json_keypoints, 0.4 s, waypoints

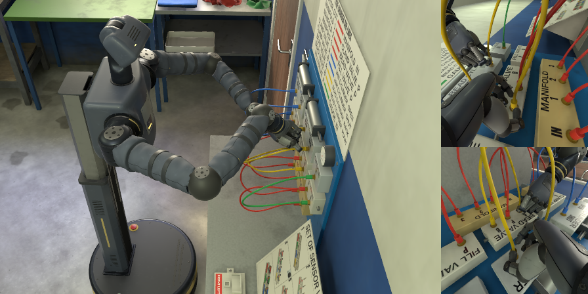R 656 -110 1163, 82 -27 -51, -5 85 -53, 7, tips 21 33 103, 17 67 108, 7 44 71, -10 41 63, -21 39 59. L 658 15 1046, 82 -29 -49, -1 85 -53, 13, tips 17 -27 108, 17 -66 108, 6 -43 73, -10 -41 65, -21 -39 59. Base. Camera 407 -1213 2197, -2 73 -68, 100 4 1
{"right": {"points": [557.3, -77.4, 1223.6, 656.4, -121.1, 1170.3, 655.1, -97.9, 1155.7], "thumb": [20.8, 32.8, 103.1], "index": [17.3, 66.5, 107.8], "middle": [6.7, 43.9, 71.4], "ring": [-9.6, 40.5, 63.2], "little": [-21.3, 38.9, 59.0]}, "left": {"points": [559.6, 50.4, 1105.2, 657.9, 29.2, 1037.8, 658.3, 1.5, 1055.0], "thumb": [17.4, -27.2, 107.5], "index": [17.3, -66.3, 107.6], "middle": [6.0, -43.2, 73.2], "ring": [-10.2, -40.5, 65.4], "little": [-21.0, -39.2, 58.6]}, "base": [0.0, 0.0, 0.000]}

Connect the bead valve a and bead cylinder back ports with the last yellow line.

{"right": {"points": [565.4, -79.8, 1222.5, 664.8, -127.5, 1171.6, 662.8, -96.2, 1152.0], "thumb": [13.3, 21.7, 108.7], "index": [17.3, 64.5, 107.8], "middle": [6.6, 43.9, 74.8], "ring": [-9.7, 40.3, 64.2], "little": [-21.4, 39.5, 59.2]}, "left": {"points": [561.7, 50.0, 1103.9, 659.8, 27.5, 1036.8, 660.2, 2.1, 1052.6], "thumb": [17.4, -29.2, 106.6], "index": [17.1, -65.8, 107.4], "middle": [6.5, -44.0, 74.6], "ring": [-10.3, -40.6, 65.9], "little": [-21.2, -38.8, 59.7]}, "base": [-0.7, 0.0, 0.000]}
